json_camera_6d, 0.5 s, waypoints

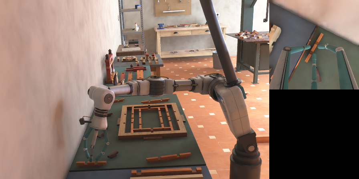R -195 315 1296, -20 97 12, 4 -11 99, 32, tips 0 -22 200, 20 11 200, -20 12 199. Base. Camera 710, -6 -95 -29
{"arm": {"position": [-0.195, 0.315, 1.296], "rotation": [-0.979, -0.205, 0.020, 0.044, -0.111, 0.993], "gripper": 0.032, "thumb": [0.000, -0.022, 0.200], "index": [0.020, 0.011, 0.200], "middle": [-0.020, 0.012, 0.199]}, "base": [0.000, 0.000, 0.000]}

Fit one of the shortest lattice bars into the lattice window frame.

{"arm": {"position": [-0.194, 0.336, 1.303], "rotation": [-0.979, -0.205, 0.021, 0.045, -0.111, 0.993], "gripper": 0.032, "thumb": [0.000, -0.022, 0.199], "index": [0.019, 0.011, 0.199], "middle": [-0.019, 0.011, 0.199]}, "base": [0.000, 0.000, 0.001]}
